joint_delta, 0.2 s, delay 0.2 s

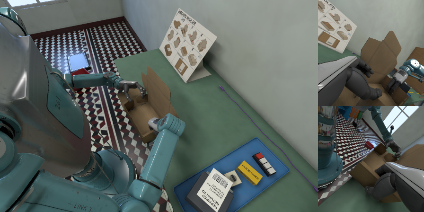R joints 35 32 -48 94 69 -74 -57, 399 -122 821, 0 -7 -100, -9 99 -7, 5, tips 16 40 122, 21 59 124, 4 60 123. L joints -3 16 -8 87 113 -52 -26, 388 92 875, -9 -99 -14, -98 11 -14, 48, tips 15 -15 125, 21 -78 126, 4 -78 126. Torso joints 354. Base. Camera 279 -422 1467, 26 55 -79, 89 -45 -2

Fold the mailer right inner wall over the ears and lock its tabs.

R500497499498500502499495t502522491i499487495m500494499 L496531489580462520542477t500488500i500513500m500512500 B500500500
